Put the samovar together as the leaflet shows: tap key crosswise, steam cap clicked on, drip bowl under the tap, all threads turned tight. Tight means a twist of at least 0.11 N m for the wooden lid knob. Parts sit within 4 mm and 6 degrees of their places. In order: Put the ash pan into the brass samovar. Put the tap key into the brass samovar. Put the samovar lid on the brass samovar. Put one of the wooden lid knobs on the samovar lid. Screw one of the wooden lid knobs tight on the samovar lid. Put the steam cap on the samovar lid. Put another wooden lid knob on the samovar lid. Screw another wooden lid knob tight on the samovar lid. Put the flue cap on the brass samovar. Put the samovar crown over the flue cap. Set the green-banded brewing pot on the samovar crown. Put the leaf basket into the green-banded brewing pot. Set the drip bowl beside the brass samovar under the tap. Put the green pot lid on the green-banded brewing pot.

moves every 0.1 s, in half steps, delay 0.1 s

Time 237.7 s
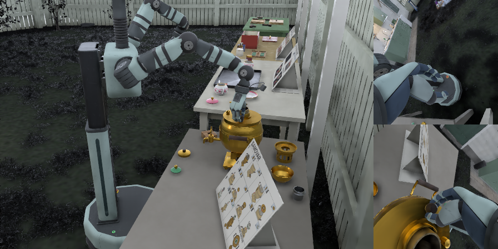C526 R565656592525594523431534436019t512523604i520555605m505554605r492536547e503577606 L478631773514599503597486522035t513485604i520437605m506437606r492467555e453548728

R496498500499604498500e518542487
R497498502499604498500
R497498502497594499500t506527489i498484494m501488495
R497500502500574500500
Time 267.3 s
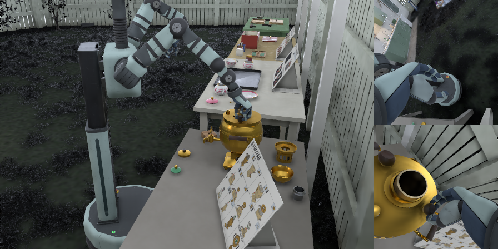C526 R565656592487599503596514477019t508521604i520555605m505550604r492536547e492562610 L478631773514599503597486522035t513485604i520437605m506437606r492467555e454549728

Rt502499500i500503500m500503500
Rt503495500i500507500m501510500r500499502
Rt504495500i500506500m501512501r500499504
Rt504496500i500503500m500509501r500500505
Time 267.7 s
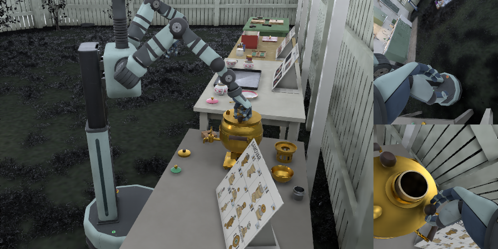C526 R565656593487599503596514477028t510518604i520560605m506557604r492535548e492562610 L478631773514599503597486522035t513485604i520437605m506437606r492467555e453549728

Rt502499500m500503501r500499505
Rt501501500r500499504
Rm500499500r500499503
Rr500500502
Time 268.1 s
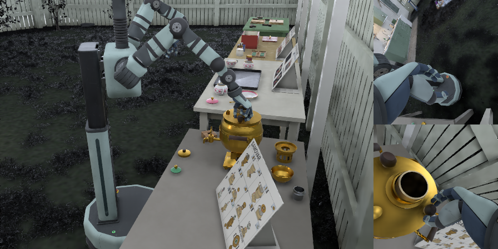C526 R565656593486599503596514477033t513516604i520562605m506563605r492534554e492562610 L478631773514599503597486522035t513485604i520437605m506437606r492467555e453549728

hold
Rt500501500m500499500
Rt500504500i499496500m500495500
R497500502
Rt500504500i500496500m500495500
Rt500503500i500496500m500495500
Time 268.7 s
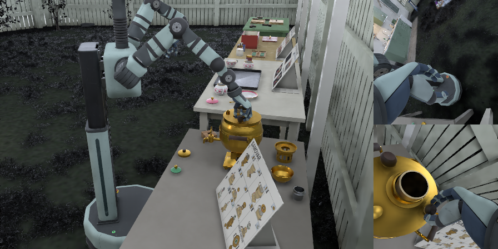C526 R565656593486599503596514477026t513519604i520558605m506558605r492534555e492562610 L478631773514599503597486522035t513485604i520437605m506437606r492467555e453549728

R497498499t500499500i500496500
Ri500496500
Rt501512497i499496499m499495498r500500499
Rt502525492i499491497m499490495r500500497
Rt502526491i498490496m499489495
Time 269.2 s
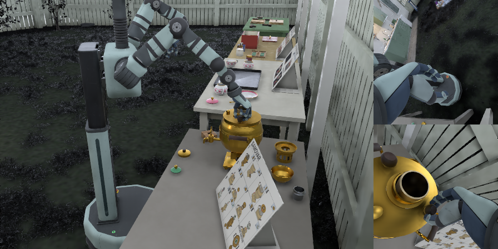C526 R565656593486599503596514477022t513520604i520554605m505554605r492534555e492562611 L478631773514599503597486522035t513485604i520437605m506437606r492467555e453549728

R501498497500496500500t502522493m500490496
R502498496500494500500t502523492i498489496m500488495r500500498
R502498496500492500500r500500498e507508500
R502498496500492500500t503524491r500500498
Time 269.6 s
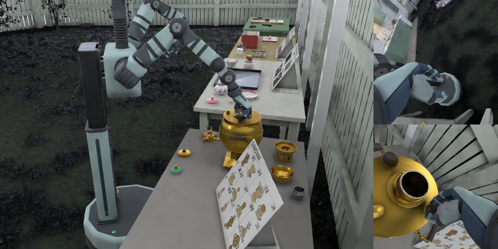C526 R565656593486599503597514479019t512522604i519554605m505554605r492534552e492562610 L478631773514599503597486522035t513485604i520437605m506437606r492467555e453549728

hold
Rt502523492i499489497m499489496r500500498
hold
hold
Rt501512497i499495498m500494498
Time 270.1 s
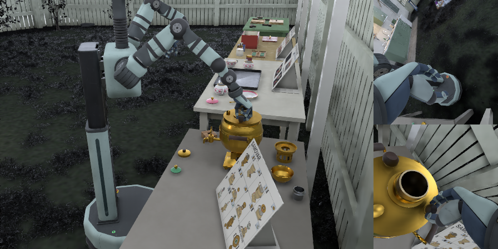C526 R566656593486599502598514483019t513522604i520554605m505554605r492534549e493562610 L478631773514599503597486522035t513485604i520437605m506437606r492467555e453549728

Rt500501500i499500500m501500500r500500501
Rt500499500i500501500m501501500
Ri500501500
Rt500500499i500501500m500501500
Rt500499500i500501500
Rt500496500i500505500m500506500
Rt500494500i500507500m500508500r500500503
Rt500496500r500500504
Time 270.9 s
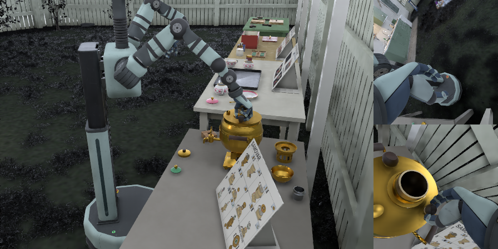C526 R566656593486599502598514483026t513519604i520557605m506557605r492534550e493562610 L478631773514599503597486522035t513485604i520437605m506437606r492467555e453549728

Rr500500504
Rr500500503
hold
hold
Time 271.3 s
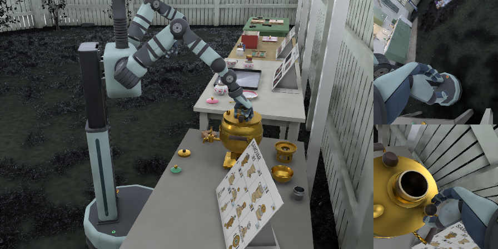C526 R566656593486599502598514483036t512515604i520563605m506564605r492534555e493562610 L478631773514599503597486522035t513485604i520437605m506437606r492467555e453549728

hold
R498490501
R498480501
R497468499
R499462498
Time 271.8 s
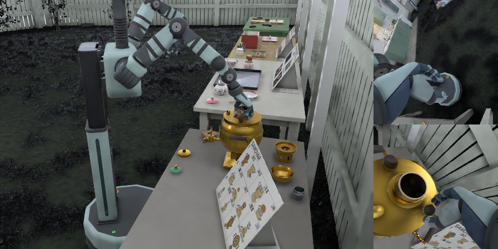C526 R566652593486599502598514483036t512515604i520563605m506564605r492534555e491560610 L478631773514599503597486522035t513485604i520437605m506437606r492467555e453549728

R497460499
R499464498
R499478498
hold
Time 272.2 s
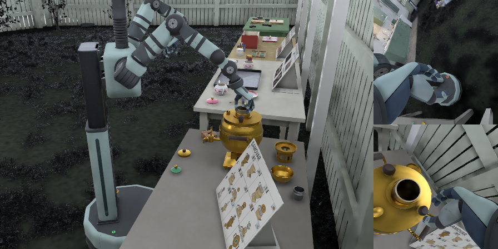C526 R566645593486599502598514483036t512515604i520563605m506564605r492534555e489558610 L477631773514599503597486522035t513485604i520437605m506437606r492467555e453549728

hold
hold
Ri500502501m500499500
Rt500494501i499508501m499491496
Rt500485501i496517501m499481483
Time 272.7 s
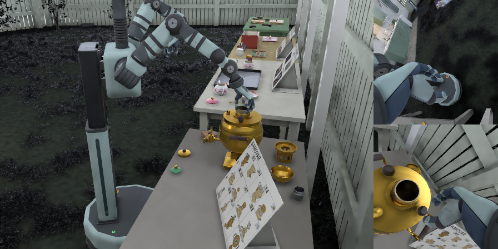C526 R566645593486599502598514483037t512514604i520565606m506563605r492534555e489558610 L478631773514599503597486522035t513485604i520437605m506437606r492467555e453549728

Rt500479500i495521499m499476468
Rt501481498i495517497m500483464
Rt500488498i498509498m500493478
Ri498504499m501499490
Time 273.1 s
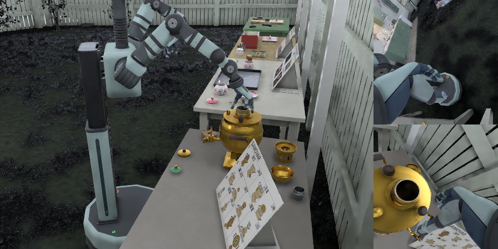C526 R566645593486599502598514483058t513491604i514588604m505537567r492534555e489558610 L478631773514599503597486522035t513485604i520437605m506437606r492467555e453549728

Rm501500496
hold
R488498491504498500500t500503501i499497501
R471498480511498498500t500507501i499494501
